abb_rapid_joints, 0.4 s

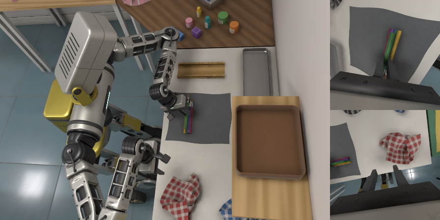R joints 99 64 -82 143 91 -93 80, 316 -201 161, 26 0 -97, 0 -100 0, 45. L joints 69 32 -84 129 48 -98 2, 376 75 47, 42 0 -91, -91 0 -42, 10. Torso joints 326. Base. Camera 549 -502 1222, -20 44 -88, 98 10 -17
T_ROB_R: MoveAbsJ [99.1,63.7,-82.1,143.2,90.6,-93.5,79.6], vmax, fine, tool0;
T_ROB_R: g_MoveTo 45.0;
T_ROB_L: MoveAbsJ [69.4,31.8,-84.5,129.2,48.0,-98.4,1.9], vmax, fine, tool0;
T_ROB_L: g_MoveTo 9.8;
Set_torso [326.4];
Set_base [0.0,0.0,0.0];

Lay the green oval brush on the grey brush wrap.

T_ROB_L: MoveAbsJ [67.8,30.3,-86.0,127.6,45.3,-97.2,2.7], vmax, fine, tool0;
T_ROB_L: g_MoveTo 7.8;
